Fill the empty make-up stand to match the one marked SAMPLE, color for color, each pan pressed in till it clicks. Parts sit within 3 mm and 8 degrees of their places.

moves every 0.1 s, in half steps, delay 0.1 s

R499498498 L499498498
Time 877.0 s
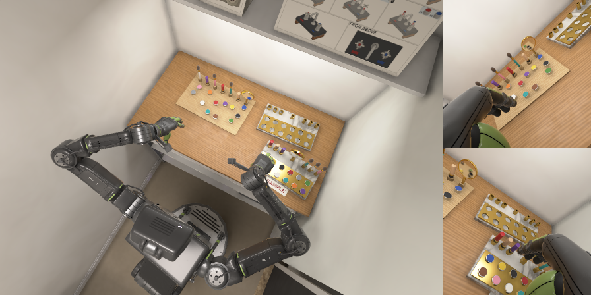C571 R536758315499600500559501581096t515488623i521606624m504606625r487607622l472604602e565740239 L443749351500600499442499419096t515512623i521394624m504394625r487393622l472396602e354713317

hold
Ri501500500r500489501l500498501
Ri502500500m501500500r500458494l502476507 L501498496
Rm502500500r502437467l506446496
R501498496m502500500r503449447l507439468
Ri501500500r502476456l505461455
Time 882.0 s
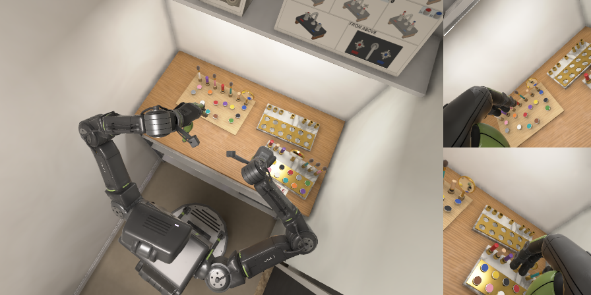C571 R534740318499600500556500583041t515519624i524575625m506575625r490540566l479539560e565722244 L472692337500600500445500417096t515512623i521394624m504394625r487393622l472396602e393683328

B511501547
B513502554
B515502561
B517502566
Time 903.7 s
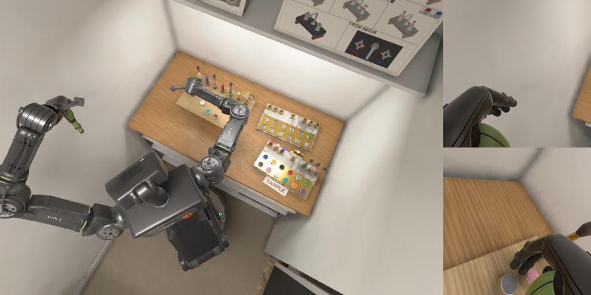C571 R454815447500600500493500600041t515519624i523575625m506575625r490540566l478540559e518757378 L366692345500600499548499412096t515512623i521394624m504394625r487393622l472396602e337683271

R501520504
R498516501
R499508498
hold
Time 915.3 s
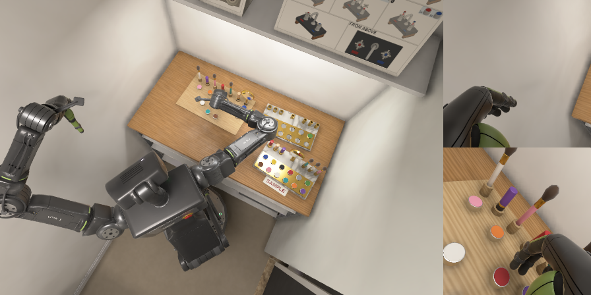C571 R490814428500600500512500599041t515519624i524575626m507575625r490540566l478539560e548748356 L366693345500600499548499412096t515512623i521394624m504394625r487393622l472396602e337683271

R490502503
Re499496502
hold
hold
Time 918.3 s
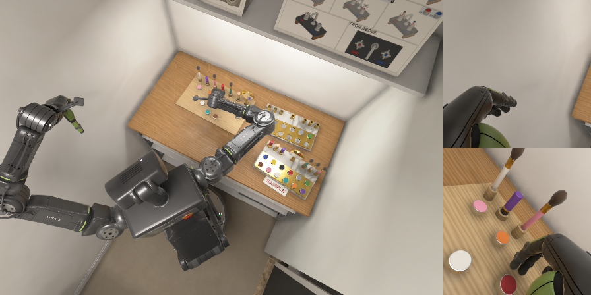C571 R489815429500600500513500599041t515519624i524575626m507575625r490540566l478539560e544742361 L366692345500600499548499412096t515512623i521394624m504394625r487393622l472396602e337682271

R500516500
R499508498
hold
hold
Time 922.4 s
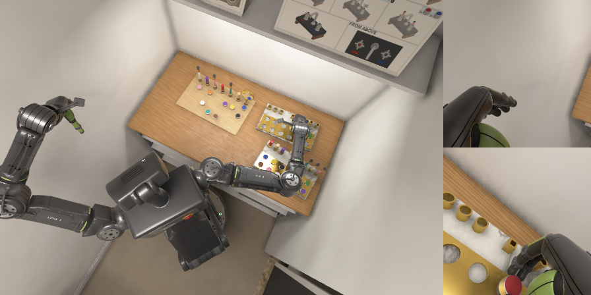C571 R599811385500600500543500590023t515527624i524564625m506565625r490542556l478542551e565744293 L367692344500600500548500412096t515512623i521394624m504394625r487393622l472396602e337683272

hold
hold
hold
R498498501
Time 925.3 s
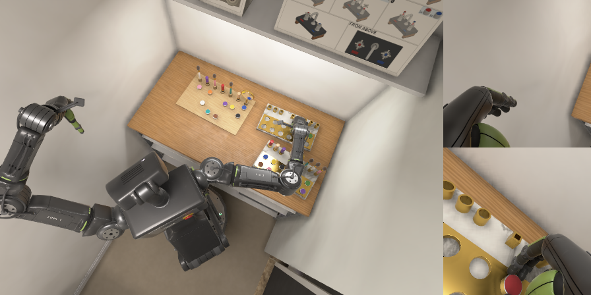C571 R599816385500600500543500590023t515527625i524565626m506566625r490543556l478542551e565746295 L366692345500600500548500412096t515512623i521394624m504394625r487393622l472396602e337683272

Rt500499500i500499500m500499500
Rt500498500i500502500m500502500
Rt500496500i499504500m500504500
Rt500492499i500512499m500510499r500499502l500499501
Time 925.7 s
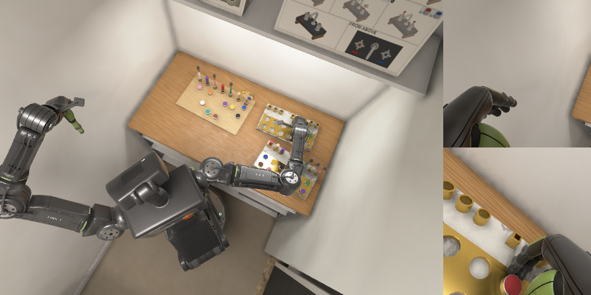C571 R599816385500600500543500590027t515525625i524566626m506567625r490543556l478542551e565746295 L366692345500600500548500412096t515512623i521394624m504394625r487393622l472396602e337683272

Rt500493500i500509500m500509500r500500504l501498505
Rt500496500m500504500r500499505l500499504
Ri500500499r500499503l501498504
R498490499i500499499r500497504l500499504
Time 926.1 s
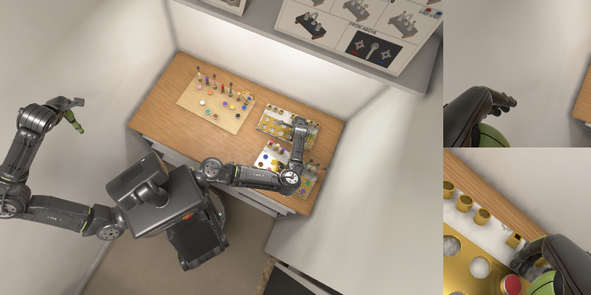C571 R599816385500600500543500590043t515518625i524576626m507576625r490542561l478540555e565746295 L366692344500600500548500412096t515512623i521394624m504394625r487393622l472396602e337683272

R497478495498500501500l501499504
R492474486493500504500r500499503l500501503
R482480472485500506500r500500502l501500502
R481494468483500507500l500500501
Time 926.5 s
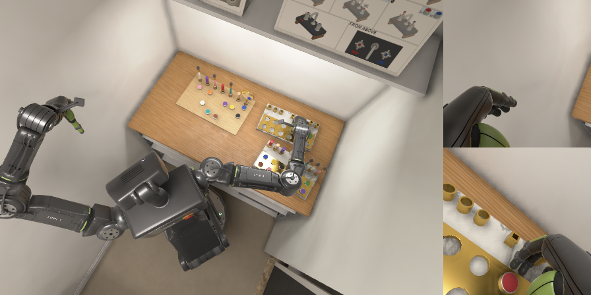C571 R598812383498600496543504590041t515519625i524575625m507575625r490540564l478539559e565744294 L366692345500600500548500412096t515512623i521394624m504394625r487393622l472396602e337683272

R489508480489500505500r500500502
R494516493
R496518499
R498520499i500501501
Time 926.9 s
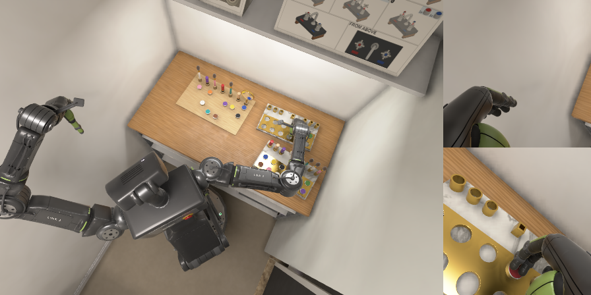C571 R596813379496599491543510590040t515519625i524574625m506573625r490540566l478539560e565742293 L366692344500600500548500412096t515512623i521394624m504394625r487393622l472396602e337683272

Rm500502501
R497516497
hold
Ri500503502m500503502
R497510497
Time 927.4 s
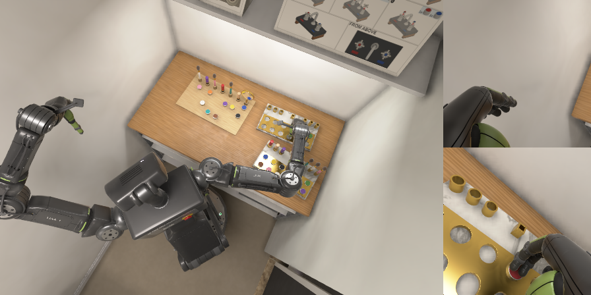C571 R596814379496600492543509590039t515518625i523573625m506573625r490540566l478539560e565743293 L366692344500600500548500412096t515512623i521394624m504394625r487393622l472396602e337683272

R497496497m500504502
R480490503496498501500i501504501
R449486518498496501500i501502500
R420482527502494499500i500500499m500499499
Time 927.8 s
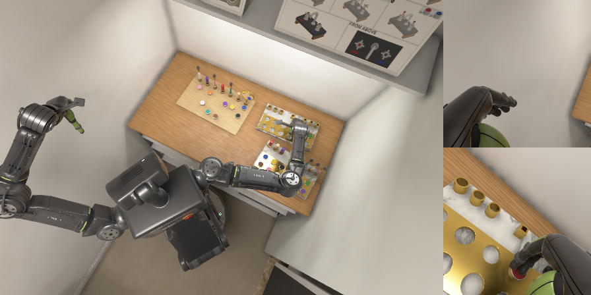C571 R594812380495599490542511590043t515519625i524576627m506576627r490540566l478539560e565741293 L367692345500600499548500412096t515512623i521394624m504394625r487393622l472396602e337683272

R403484532504492499500i500498499e502494508
R399490533503490497500e504504514
R398494535503490497500
R400496537506492498500m500499500
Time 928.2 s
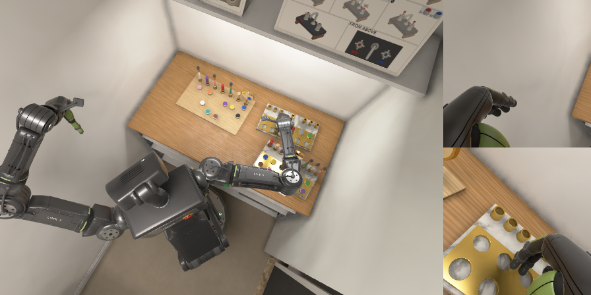C571 R573810387498600492536508593042t515519625i524575626m506575626r490540566l478539560e565740294 L366692344500600500548499412096t515512623i521394624m504394625r487393622l472396602e337683272

R400498535506492498500
R400500535504490499500e502514541
R400502535504490499500
R400502535506492498500
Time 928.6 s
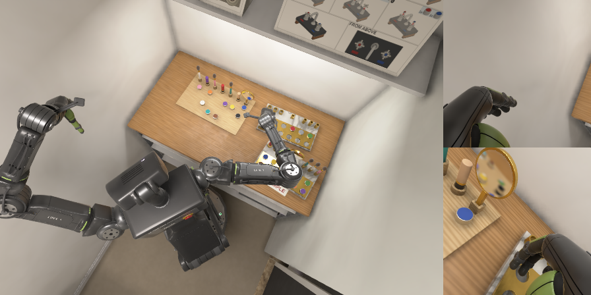C571 R552811396499600496530504595041t515519625i524575626m506574626r490540566l478539560e566741302 L366692345500600500548499412096t515512623i521394624m504394625r487393622l472396602e337683272

R400504535506492498500
R403508532504490499500
R407512531504492499500
R424512526504494499500
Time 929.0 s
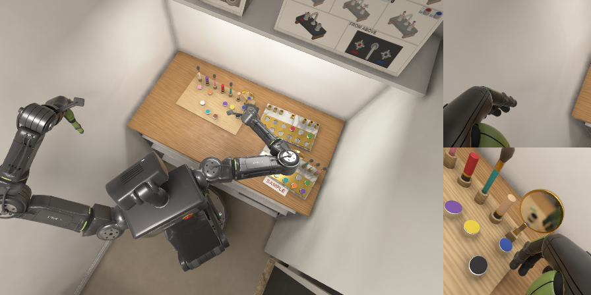C571 R534812402500600499524501597041t515519625i524575626m506574626r490540566l478539560e565743315 L366692345500600500548499412096t515512623i521394624m504394625r487393622l472396602e337683272

R449508518
R473504507
hold
R497498497
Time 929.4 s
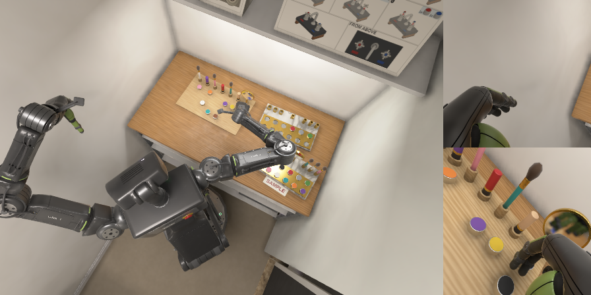C571 R522815407501600500522500598041t515518625i524575626m506574626r490540566l478539560e563743326 L366692345500600499548499412096t515512623i521394624m504394625r487393622l472396602e337683272

hold
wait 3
R501498498
hold
hold
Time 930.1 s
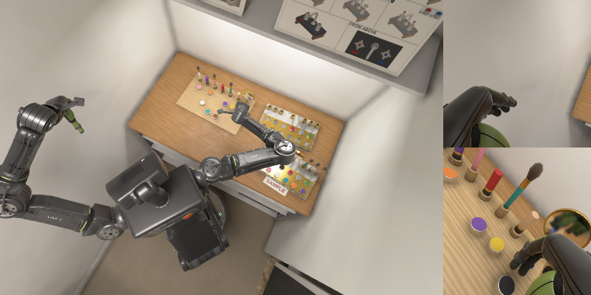C571 R522815407500600500522500598041t515518625i524575626m506574626r490540566l478539560e563743327 L366692345500600499548499412096t515512623i521394624m504394625r487393622l472396602e337683272

hold
R496508501
R495518503e497504511
R495520503e497506511
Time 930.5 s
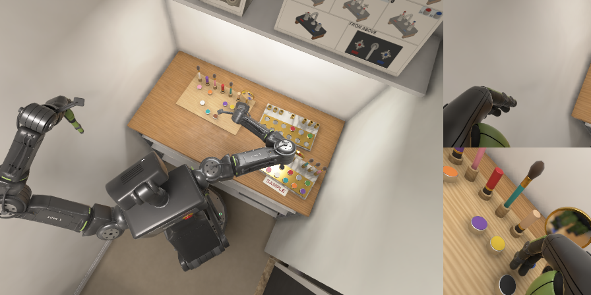C571 R522816407500600500522500598041t515518625i524575626m506574626r490540566l478539560e563743327 L366692345500600499548499412096t515512623i521394624m504394625r487393622l472396602e337683272

R498516501
R499508498
hold
hold
